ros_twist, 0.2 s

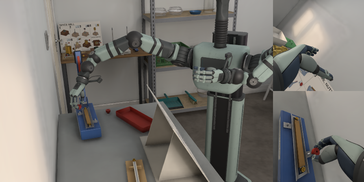R 571 -543 105, 0 0 -100, 100 -5 0, 19, tips 12 22 104, 20 54 105, 5 54 105, -8 36 47. L 485 48 356, 37 -91 17, -92 -39 -10, 81, tips 13 10 103, 18 -89 104, 3 -89 105, -11 -90 102. Base. Camera 1606 509 755, -77 -52 -37, -54 84 -4

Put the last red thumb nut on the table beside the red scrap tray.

right_twist: {linear: {x: -0.002, y: 0.004, z: 0.001}, angular: {x: 0.00, y: 0.00, z: -0.04}}
right_gripper: {position: 0.004}
right_thumb: {thumb_x: 0.000, thumb_y: 0.000, thumb_z: 0.000}
right_index: {index_x: 0.000, index_y: 0.000, index_z: 0.000}
right_middle: {middle_x: 0.000, middle_y: 0.000, middle_z: 0.000}
right_ring: {ring_x: 0.000, ring_y: 0.000, ring_z: 0.000}
left_twist: {linear: {x: 0.000, y: 0.000, z: 0.000}, angular: {x: 0.00, y: 0.00, z: 0.00}}
left_gripper: {position: 0.081}
left_thumb: {thumb_x: 0.000, thumb_y: 0.000, thumb_z: 0.000}
left_index: {index_x: 0.000, index_y: 0.000, index_z: 0.000}
left_middle: {middle_x: 0.000, middle_y: 0.000, middle_z: 0.000}
left_ring: {ring_x: 0.000, ring_y: 0.000, ring_z: 0.000}
cmd_vel: {linear: {x: 0.000, y: 0.000}, angular: {z: 0.00}}
